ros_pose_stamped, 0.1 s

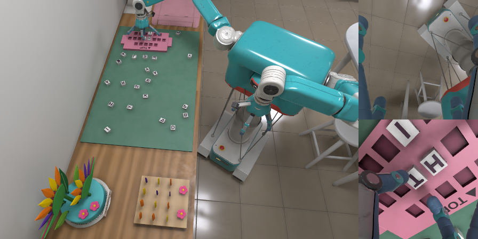R 103 -782 54, 1 0 -100, 84 55 1, 34, tips 0 -23 124, 96 0 109, 0 24 123, -95 0 110. L 417 34 271, 0 0 -100, 0 -100 0, 126, tips 0 73 123, 73 0 123, 0 -73 123, -73 0 123. Base. Camera 929 49 983, -42 -28 -86, -58 82 2
right_pose: {position: {x: 0.1033, y: -0.7819, z: 0.0537}, orientation: {x: 0.475, y: 0.880, z: 0.003, w: 0.002}}
right_gripper: {position: 0.0339}
right_thumb: {thumb_x: 0.0000, thumb_y: -0.0234, thumb_z: 0.1235}
right_index: {index_x: 0.0963, index_y: 0.0000, index_z: 0.1085}
right_middle: {middle_x: 0.0000, middle_y: 0.0238, middle_z: 0.1233}
right_ring: {ring_x: -0.0952, ring_y: 0.0000, ring_z: 0.1095}
left_pose: {position: {x: 0.4168, y: 0.0338, z: 0.2709}, orientation: {x: -1.000, y: 0.000, z: 0.001, w: 0.000}}
left_gripper: {position: 0.1261}
left_thumb: {thumb_x: 0.0000, thumb_y: 0.0727, thumb_z: 0.1231}
left_index: {index_x: 0.0728, index_y: 0.0000, index_z: 0.1231}
left_middle: {middle_x: 0.0000, middle_y: -0.0728, middle_z: 0.1231}
left_ring: {ring_x: -0.0728, ring_y: 0.0000, ring_z: 0.1231}
base: {forward: 0.0000, left: 0.0000, turn_left: 0.000}

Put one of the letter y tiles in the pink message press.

right_pose: {position: {x: 0.1370, y: -0.7618, z: 0.0562}, orientation: {x: 0.432, y: 0.902, z: 0.003, w: 0.002}}
right_gripper: {position: 0.0346}
right_thumb: {thumb_x: 0.0000, thumb_y: -0.0233, thumb_z: 0.1235}
right_index: {index_x: 0.0956, index_y: 0.0000, index_z: 0.1091}
right_middle: {middle_x: 0.0000, middle_y: 0.0242, middle_z: 0.1233}
right_ring: {ring_x: -0.0958, ring_y: 0.0000, ring_z: 0.1091}
left_pose: {position: {x: 0.4170, y: 0.0337, z: 0.2708}, orientation: {x: -1.000, y: 0.000, z: 0.002, w: 0.000}}
